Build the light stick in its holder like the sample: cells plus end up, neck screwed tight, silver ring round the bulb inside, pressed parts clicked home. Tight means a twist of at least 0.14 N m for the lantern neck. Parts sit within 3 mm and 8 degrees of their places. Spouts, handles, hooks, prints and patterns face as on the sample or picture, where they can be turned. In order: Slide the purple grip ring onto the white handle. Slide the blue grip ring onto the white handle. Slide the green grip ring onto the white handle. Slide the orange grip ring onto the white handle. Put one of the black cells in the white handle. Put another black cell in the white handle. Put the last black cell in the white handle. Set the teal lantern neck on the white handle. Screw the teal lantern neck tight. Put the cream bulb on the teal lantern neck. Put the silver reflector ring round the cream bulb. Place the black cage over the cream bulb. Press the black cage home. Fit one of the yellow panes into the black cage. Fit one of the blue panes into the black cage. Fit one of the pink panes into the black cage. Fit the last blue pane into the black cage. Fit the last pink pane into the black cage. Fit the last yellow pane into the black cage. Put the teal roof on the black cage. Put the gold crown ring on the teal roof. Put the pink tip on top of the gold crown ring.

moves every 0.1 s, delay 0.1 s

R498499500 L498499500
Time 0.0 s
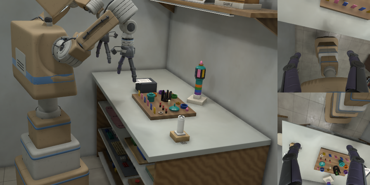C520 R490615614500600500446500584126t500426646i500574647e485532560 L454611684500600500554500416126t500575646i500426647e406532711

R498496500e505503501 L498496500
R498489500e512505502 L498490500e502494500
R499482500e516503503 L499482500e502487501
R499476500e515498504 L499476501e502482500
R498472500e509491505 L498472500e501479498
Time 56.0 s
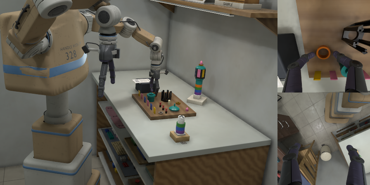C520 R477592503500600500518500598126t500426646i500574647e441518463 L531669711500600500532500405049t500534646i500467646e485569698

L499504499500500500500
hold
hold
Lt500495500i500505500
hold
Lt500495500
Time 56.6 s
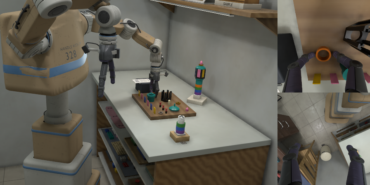C520 R477592503500600500518500598126t500426646i500574647e441518463 L531671711500600500532500405048t500533646i500468646e486571697

Lt500495500i500505500
Lt500495500
Lt500498499i500504499
Lt500494498i500511497
L498499499t500489496i500519494
L498498499t500487496i500519494
L499492499t500487496i500519494
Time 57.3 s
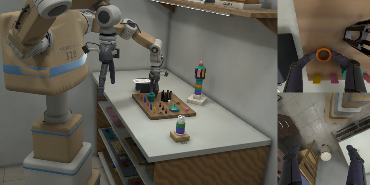C520 R477592503500600500518500598126t500426646i500574647e441518463 L531671711500600500532500405037t500527646i500473646e486571697

L499485499
L498475499t500487497
L498466497
L498463485
L498466471
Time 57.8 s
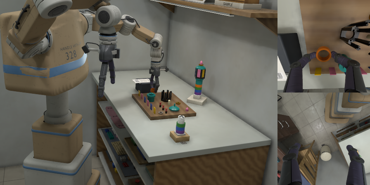C520 R477592503500600500518500598126t500426646i500574647e441518463 L531662710501600500532500405036t500526646i500474646e483564701

L498476459
L498486451
L498490448e510493490
L498491448
L497491447
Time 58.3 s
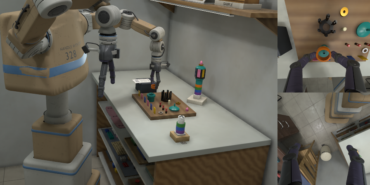C520 R477592503500600500518500598126t500426646i500574647e441518463 L530651689501600500532500405036t500526646i500474646e483558701

L497491448
L498490448
Re500500501 L498490448e520492473
L498491449e520489469
L498490451
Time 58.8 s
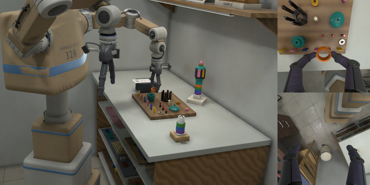C520 R477592503500600500518500598126t500426646i500574647e441517463 L529647663500600500532500405036t500526646i500474646e491555691

L498491456
L498493464e513494472
Re502502500 L498495473e510493477
L499496484e505495486
L499498493e503499491
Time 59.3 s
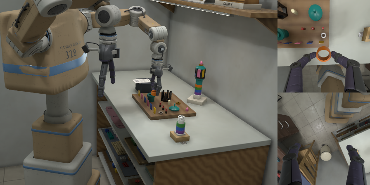C520 R477592503500600500518500598126t500426646i500574647e441517463 L528643639500600500532500405036t500526646i500474646e499551677

hold
hold
L498499501
hold
hold
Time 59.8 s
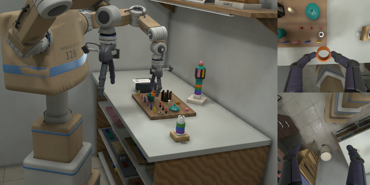C520 R477592503500600500518500598126t500426646i500574647e441518463 L528643636500600500532500405036t500526646i500474646e499550675

hold
hold
L499499501
hold
L499499501
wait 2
B500499500
B503494500
B509484500
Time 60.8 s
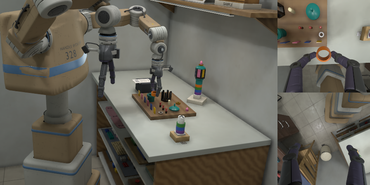C520 R477592503500600500518500598126t500426646i500574647e441518463 L528643637500600500532500405036t500526646i500474646e499550676

B516472499
B522463499
B527454498
B529449498
B530447498
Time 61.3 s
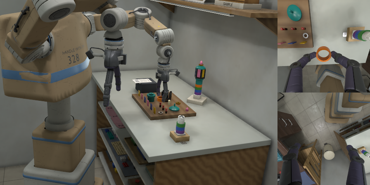C520 R484592481500600500519500598126t500426646i500574647e447518445 L536643615500600500532500405036t500526646i500474646e506550657

B530447498
B528451498
B525455499
B521463499
B515474499
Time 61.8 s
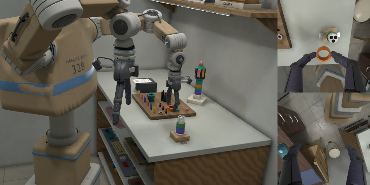C520 R493592452500600500519500598126t500426646i500574647e456518415 L546643585500600500531500405036t500526646i500474646e516550627

B508486499
hold
hold
hold
hold
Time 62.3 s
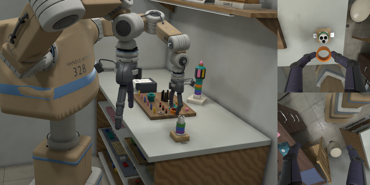C520 R495592447500600500519500598126t500426646i500574647e459517407 L548643580500600500531499405036t500526646i500474646e519550620

hold
hold
hold
hold
hold
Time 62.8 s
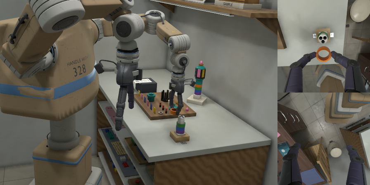C520 R495592446500600500520500598126t500426646i500574647e459518407 L548643580500600500531500405036t500526646i500474646e519550619

hold
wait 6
L505500502
L512502505
L517503507
L518503507499500499500
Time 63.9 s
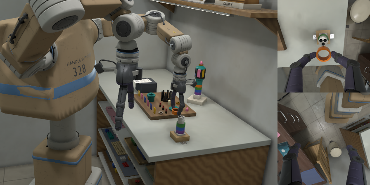C520 R495592446500600500520500598126t500426646i500574647e459518407 L551644580500600500531500405036t500526646i500474646e519551618

L512504505
L505505503
L501506501
L499506500
L499506500
